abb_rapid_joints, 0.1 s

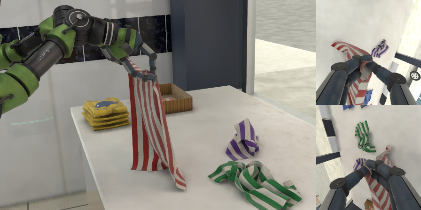R joints -35 -25 143 -48 -58 -138, 425 -133 386, 56 -8 -82, -82 7 -57, 0, tips 0 -5 146, 12 3 146, -12 6 147. L joints -36 -26 143 -50 -60 -136, 422 133 386, 56 9 -82, 82 9 57, 0, tips 0 3 145, 12 -4 146, -12 -4 148. Torso joints 840. Base. Camera 98 -1168 644, 30 90 -30, 94 -33 -5
T_ROB_R: MoveAbsJ [-35.0,-25.5,142.6,-48.4,-58.4,-137.9], vmax, fine, tool0;
T_ROB_R: g_MoveTo 0.0;
T_ROB_R: Set_thumb [0.0,-4.7,145.6];
T_ROB_R: Set_index [11.5,3.0,146.4];
T_ROB_R: Set_middle [-11.5,5.5,147.3];
T_ROB_L: MoveAbsJ [-36.0,-25.7,142.6,-50.4,-59.9,-135.9], vmax, fine, tool0;
T_ROB_L: g_MoveTo 0.0;
T_ROB_L: Set_thumb [0.0,3.4,145.4];
T_ROB_L: Set_index [11.5,-3.5,145.8];
T_ROB_L: Set_middle [-11.5,-3.9,147.5];
Set_torso [840.3];
Set_base [0.0,0.0,0.0];

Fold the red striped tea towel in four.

T_ROB_R: MoveAbsJ [-36.3,-25.4,142.7,-49.5,-59.3,-137.3], vmax, fine, tool0;
T_ROB_R: Set_thumb [0.0,20.2,130.5];
T_ROB_R: Set_index [11.5,-16.0,136.3];
T_ROB_R: Set_middle [-11.5,-15.2,136.1];
T_ROB_L: MoveAbsJ [-35.5,-26.5,143.2,-50.1,-59.2,-135.8], vmax, fine, tool0;
T_ROB_L: Set_thumb [0.0,-21.9,129.6];
T_ROB_L: Set_index [11.5,13.8,136.6];
T_ROB_L: Set_middle [-11.5,18.0,135.8];
Set_base [-9.6,14.6,0.0];
